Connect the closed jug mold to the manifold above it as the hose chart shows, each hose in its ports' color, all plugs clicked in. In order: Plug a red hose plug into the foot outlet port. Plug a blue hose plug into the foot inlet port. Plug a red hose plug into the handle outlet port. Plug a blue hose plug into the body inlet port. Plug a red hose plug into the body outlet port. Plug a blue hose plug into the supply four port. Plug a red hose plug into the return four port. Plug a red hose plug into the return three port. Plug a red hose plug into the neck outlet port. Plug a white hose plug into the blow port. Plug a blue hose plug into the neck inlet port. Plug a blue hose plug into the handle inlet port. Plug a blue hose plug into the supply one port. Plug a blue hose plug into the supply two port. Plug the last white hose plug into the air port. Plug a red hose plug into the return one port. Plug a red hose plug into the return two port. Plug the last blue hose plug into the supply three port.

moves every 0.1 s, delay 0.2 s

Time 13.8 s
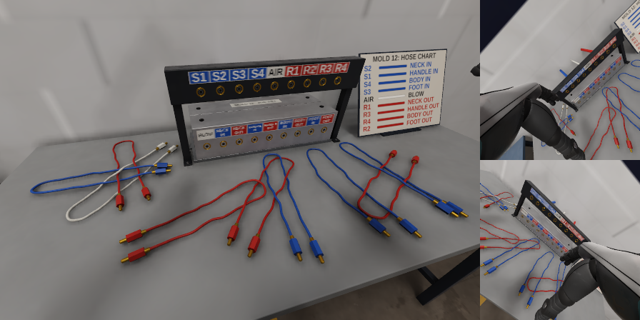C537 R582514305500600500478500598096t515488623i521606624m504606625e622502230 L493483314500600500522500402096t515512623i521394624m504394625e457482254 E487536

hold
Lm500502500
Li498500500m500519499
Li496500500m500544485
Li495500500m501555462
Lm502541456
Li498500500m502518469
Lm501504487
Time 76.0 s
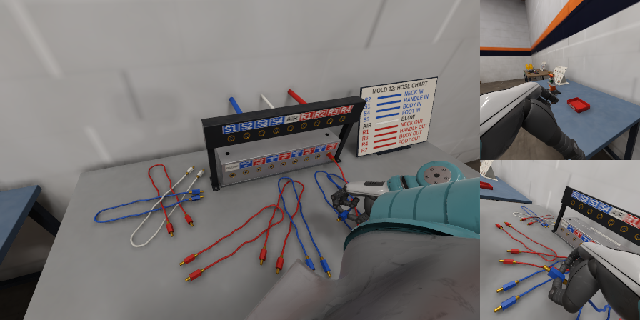C542 R572622328472594481442499581004t518533606i518559608m506546562e601585249 L352596217471570565596525515072t515512623i516394624m506456574e432585133 E458542

R508501514502519498500
R508501514502519498500
R508501514502519498500
R508500514502519498500
R508501515502519497500
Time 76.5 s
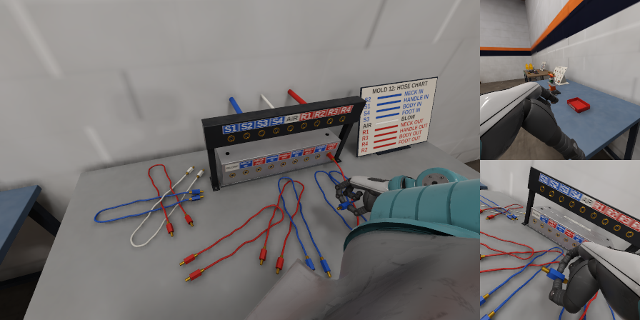C542 R576623337471596495473497596005t517533607i521559608m506546562e598589246 L352596218471570565596525515072t515512623i516394624m506456574e432585133 E458542

R508501515502519497500t501510495
R508501515502519498500
R507501514502519498500
R507501514502519498500
R508501515502519498500
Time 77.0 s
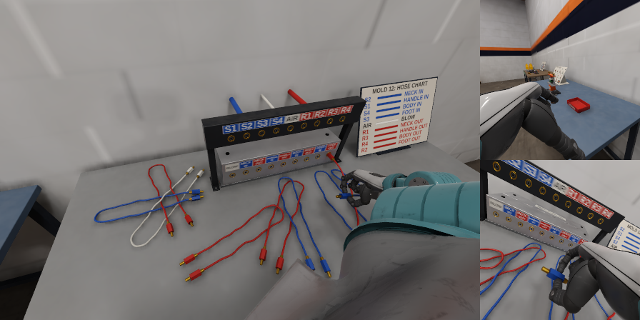C542 R581623346476597509512494599005t517533607i521559608m506546562e592595248 L352596217471570565596525515072t515512623i516394624m506456574e432585133 E458542

R508501515502519498500t502510494
R507501515502519497500t502512493i499488492m500499501
R507501515502519497500t502511494
R507501515502519498500t502510495i501489493
R507501515502519498500
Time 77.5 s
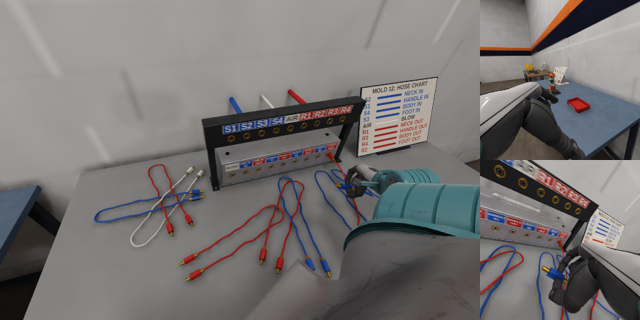C542 R585624354483597518542490590004t518533606i518559608m506545562e583604255 L352596217471570565596525515072t515512623i516394624m506456574e432585133 E458542

R508501515501519497500
R507501515501519497500t501511494i503488493
R507501515502519498500e487508523
R507501515502519498500e489506523
R507501515502519497500t501510495
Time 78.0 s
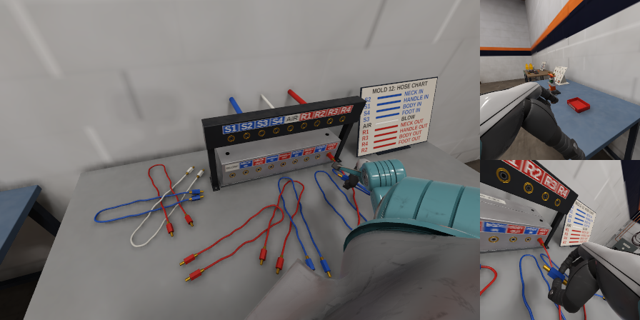C542 R590624363496597526573485567004t518533606i522559608m506545563e574610266 L352596217471570565596525515072t515512623i516394624m506456574e432585133 E458542

R507501516502519497500
R506503517501518498500
R505505518501517498500
R503510521501514498500
R500515524501511498500
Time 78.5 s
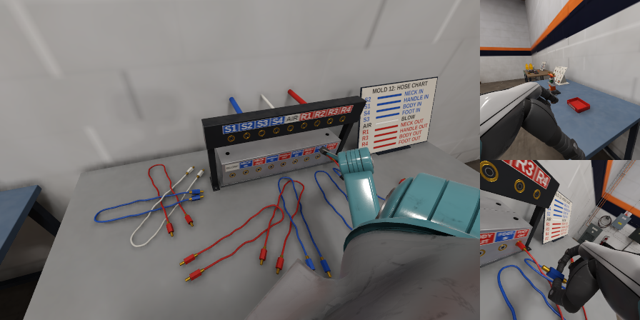C542 R594625370507596528589481541004t518533607i523559608m506545563e566613281 L352596217471570565596525515072t515512623i516394624m506456574e432585133 E458542

R496521527501507499500t502513493i498486491
R493525530501504499500t502516491i499484489
R492526529t502518489i499482487
R492524528t503520488i501480486e495494521
R493519523t503522486i504479485e498494518
